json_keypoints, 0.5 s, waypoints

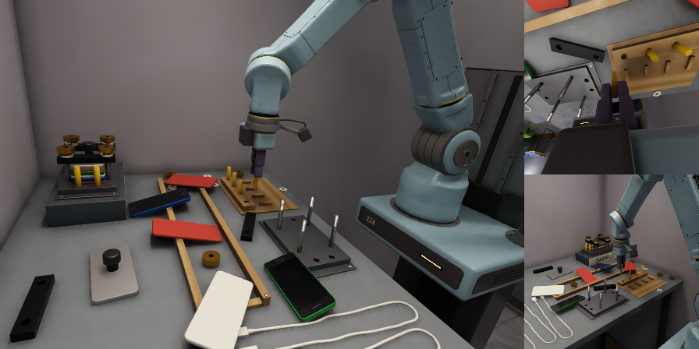R 509 -87 104, 0 -1 -100, -1 -100 1, 8. Camera 769 461 318, -42 -84 -34, -91 41 11
{"arm": {"points": [509.2, -85.8, 223.5, 509.2, -72.6, 103.4, 508.9, -101.1, 103.6]}}

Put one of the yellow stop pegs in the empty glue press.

{"arm": {"points": [477.9, 18.4, 267.0, 477.6, 27.5, 147.0, 477.4, 7.5, 147.1]}}
